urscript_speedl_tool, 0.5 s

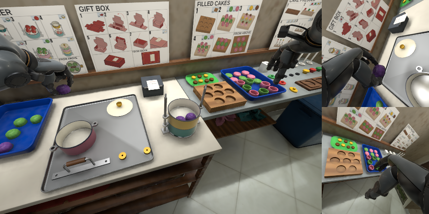R 411 250 442, 0 100 0, 40 0 92, 80, tips 17 -1 124, 28 95 125, 6 95 125, -13 40 67. L -367 295 418, -23 96 12, -28 6 -96, 23, tips 16 -19 123, 26 -73 125, 6 -43 69, -13 -41 61. Base. Head -7 43. Camera 511, 0 69 73, 100 0 0

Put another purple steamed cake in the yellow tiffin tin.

speedl(in_tool([0.000, 0.000, 0.000, 0.00, 0.00, 0.00]), a=5) # right
rq_move(42) # right
set_thumb([0.000, 0.000, 0.000]) # right
set_index([0.000, 0.000, 0.000]) # right
set_middle([0.000, 0.000, 0.000]) # right
set_ring([0.000, 0.000, 0.000]) # right
speedl(in_tool([0.176, -0.094, -0.102, 0.18, 0.04, 0.71]), a=5) # left
rq_move(233) # left
set_thumb([0.000, 0.000, 0.000]) # left
set_index([0.000, 0.000, 0.000]) # left
set_middle([0.000, 0.000, 0.000]) # left
set_ring([0.000, 0.000, 0.000]) # left
set_base([0.000, 0.000, 0.000])
set_head([0.00, 0.00])
